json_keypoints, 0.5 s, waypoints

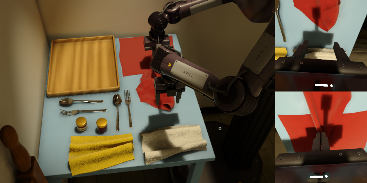R 334 -243 51, 0 0 -100, 100 0 0, 2. L 336 54 97, 0 0 -100, -100 0 0, 68. Base. Camera 548 810 1039, -8 -65 -75, -99 12 0
{"right": {"points": [334.0, -243.0, 171.1, 323.3, -242.7, 51.1, 345.0, -242.7, 51.2]}, "left": {"points": [335.1, 54.7, 217.3, 291.5, 54.4, 97.1, 379.9, 54.1, 97.5]}, "base": [0.0, 0.0, 0.000]}

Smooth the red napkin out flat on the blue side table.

{"right": {"points": [334.0, -243.7, 171.0, 322.8, -243.3, 51.0, 345.6, -243.4, 51.0]}, "left": {"points": [335.2, 28.8, 242.6, 290.8, 28.9, 122.5, 380.3, 28.6, 122.7]}, "base": [0.0, 0.1, 0.000]}
